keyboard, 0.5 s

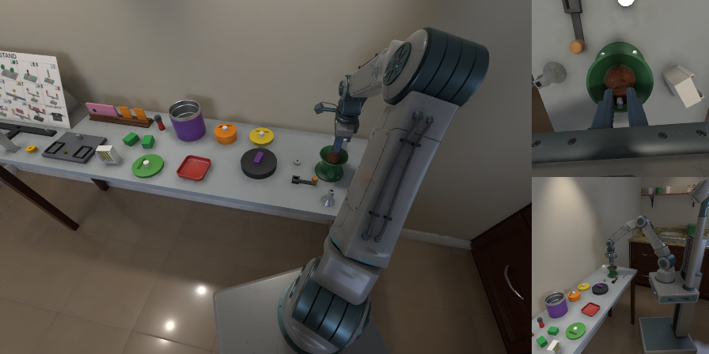R 250 579 608, 1 100 1, 17 -1 99, 16. Base. Head -15 51. Camera 1514, 0 78 63, 100 0 0

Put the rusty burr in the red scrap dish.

> a3 r74 x16
